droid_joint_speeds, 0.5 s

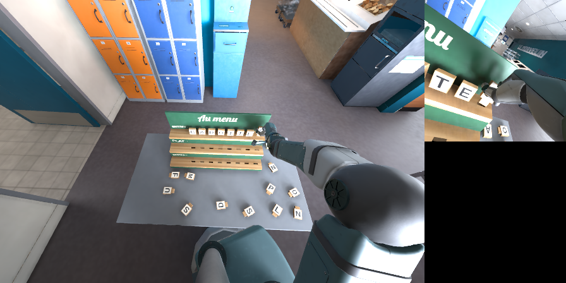R joints -59 36 109 -21 10, 370 563 203, 8 35 -93, 60 73 32, 0, tips 51 59 112, 21 42 64, 3 51 121. Torso joints 710. Base. Head 70 58. Camera -36 238 828, 18 50 -84, 94 -34 0

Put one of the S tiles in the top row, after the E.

[0.02, 0.11, -0.17, 0.15, 0.01, 1.00, 0.000, 0.000, 0.000, 0.000, 0.000, 0.000, 0.000, 0.000, 0.000, 0.000, 0.000, 0.000, 0.000, 0.00, 0.00]
